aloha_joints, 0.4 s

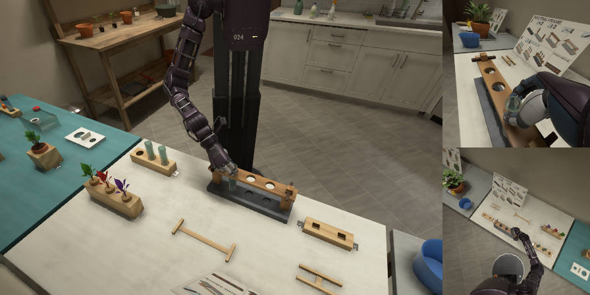R joints 11 26 -25 91 49 -46 16, 476 -80 137, -7 52 -85, 99 16 2, 24, tips 14 20 105, 20 56 105, 5 57 106, -9 36 47, -18 35 43. Torso joints 867. Base. Camera 1035 -156 724, -75 5 -66, 7 100 0
[0.187, 0.451, -0.437, 1.590, 0.857, -0.805, 0.274, 0.30, 0.014, 0.020, 0.105, 0.020, 0.056, 0.105, 0.005, 0.057, 0.106, -0.009, 0.036, 0.047, -0.018, 0.035, 0.043, 0.867, 0.000, 0.000, 0.000]

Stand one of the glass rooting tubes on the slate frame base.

[0.189, 0.453, -0.437, 1.584, 0.865, -0.802, 0.268, 0.58, 0.013, 0.006, 0.105, 0.020, 0.071, 0.105, 0.005, 0.072, 0.106, -0.009, 0.036, 0.050, -0.018, 0.035, 0.045, 0.867, 0.000, 0.000, 0.000]
